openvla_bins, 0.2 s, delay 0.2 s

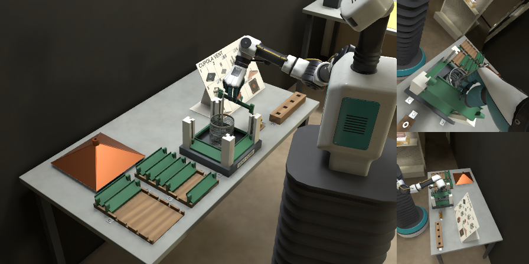R 154 -142 1910, -5 78 63, -53 51 -68, 0, tips 14 41 124, 24 55 126, 7 53 125, -10 43 56, -22 42 51. Base. Camera 1222, 1 -81 -58

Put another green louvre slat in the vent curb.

129 131 129 127 128 125 0 128 128 128 128 128 128 128 128 128 128 128 128 128 128 128 128 128 128
